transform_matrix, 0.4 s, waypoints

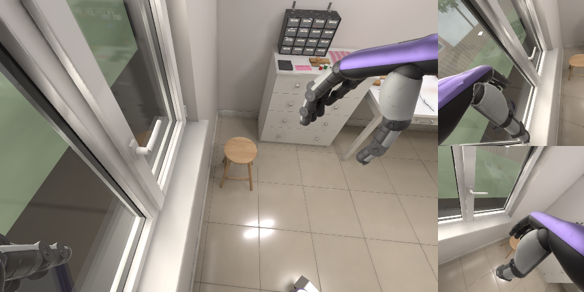R 678 -109 1505, -6 17 -98, 99 -12 -8, 123, tips 26 7 218, 37 155 219, 7 159 219, -22 159 213, -48 163 189. L 694 443 1537, 0 0 -100, -100 0 0, 168, tips 26 18 216, 37 -182 218, 7 -183 219, -22 -184 213, -49 -181 180. Camera 609 293 1850, 47 -39 -79, -63 -77 0
right matrix: 0.129 0.990 -0.057 0.678 0.979 -0.118 0.168 -0.109 0.160 -0.077 -0.984 1.505; gripper: 0.123; thumb: 0.026 0.007 0.218; index: 0.037 0.155 0.219; middle: 0.007 0.159 0.219; ring: -0.022 0.159 0.213; little: -0.048 0.163 0.189
left matrix: 0.002 -1.000 -0.001 0.694 -1.000 -0.002 0.003 0.443 -0.003 0.001 -1.000 1.537; gripper: 0.168; thumb: 0.026 0.018 0.216; index: 0.037 -0.182 0.218; middle: 0.007 -0.183 0.219; ring: -0.022 -0.184 0.213; little: -0.049 -0.181 0.180

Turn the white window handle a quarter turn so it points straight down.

right matrix: 0.316 0.945 -0.081 0.731 0.873 -0.256 0.415 -0.079 0.372 -0.202 -0.906 1.482; gripper: 0.088; thumb: 0.026 0.026 0.218; index: 0.037 0.136 0.219; middle: 0.007 0.138 0.219; ring: -0.022 0.139 0.213; little: -0.048 0.142 0.191
left matrix: 0.001 -1.000 -0.002 0.694 -1.000 -0.001 0.002 0.443 -0.002 0.002 -1.000 1.537
